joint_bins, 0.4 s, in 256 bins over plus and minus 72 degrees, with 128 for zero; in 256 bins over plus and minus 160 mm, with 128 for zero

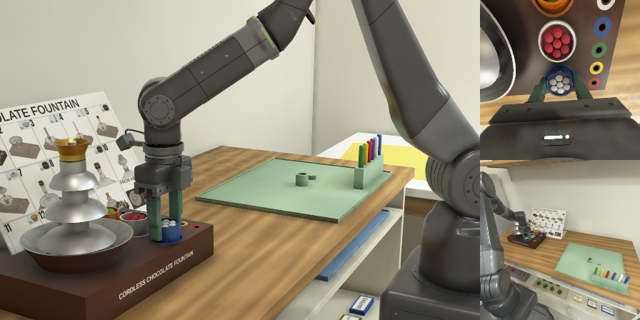R joints -33 40 83 0 57 32, 527 221 918, 0 0 -100, 0 -100 0, 51. Torso joints 441. Base. Camera -85 1093 1296, 46 -86 -23, -88 -47 0

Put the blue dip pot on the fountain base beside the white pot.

128 128 128 128 128 128 148 128 128 128 128
